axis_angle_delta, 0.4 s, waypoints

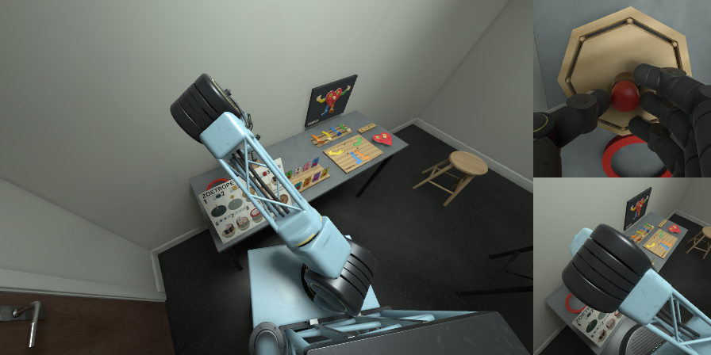R 744 213 116, 2 1 -100, -92 -38 -2, 29, tips 0 -24 176, 30 19 177, 0 28 179, -30 19 177. Camera 13 193 917, 59 -8 -81, -14 -99 0

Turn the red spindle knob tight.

position: 0.0 0.2 -0.1; rotation: 0.00 0.00 1.00 40.8; gripper: 3.9; thumb: 0.0 -0.8 0.0; index: 0.0 0.9 0.1; middle: 0.0 0.2 -0.2; ring: 0.0 0.9 0.1
